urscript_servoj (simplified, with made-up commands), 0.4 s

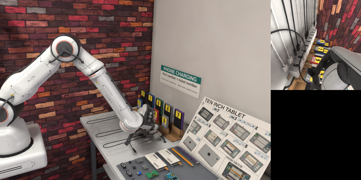R joints 21 41 107 -53 -68 -17, 768 -60 95, 88 -4 -46, 9 99 9, 0, tips 24 57 156, 27 73 157, 10 64 89, -14 61 79, -31 60 72. Torso joints 568. Base. Camera 134 -944 662, 46 83 -32, 88 -48 3
servoj([0.3693, 0.7088, 1.8716, -0.9297, -1.1792, -0.3050])
rq_move(255)
set_thumb([0.024, 0.057, 0.156])
set_index([0.027, 0.073, 0.157])
set_middle([0.010, 0.064, 0.089])
set_ring([-0.014, 0.061, 0.079])
set_little([-0.031, 0.060, 0.072])
set_torso([0.568])
set_base([0.000, 0.000, 0.0000])

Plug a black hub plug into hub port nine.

servoj([0.4064, 0.6669, 1.7736, -1.3622, -0.9881, 0.3697])
rq_move(254)
set_thumb([0.026, 0.070, 0.148])
set_index([0.029, 0.063, 0.150])
set_ring([-0.015, 0.062, 0.079])
set_base([0.000, 0.000, 0.0001])
